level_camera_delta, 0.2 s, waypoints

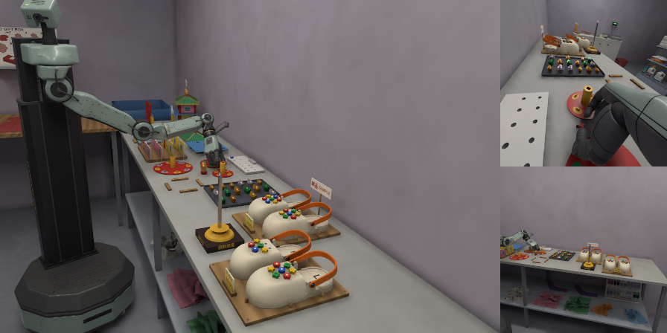R -116 647 1876, 42 91 -6, -13 0 -99, 14, tips 22 33 129, 23 80 131, 8 52 89, -13 48 80. Base. Camera 667, 1 33 95, 100 -4 0

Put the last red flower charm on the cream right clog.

R500508500499502499501t500500500i500499500m500500500r500500500
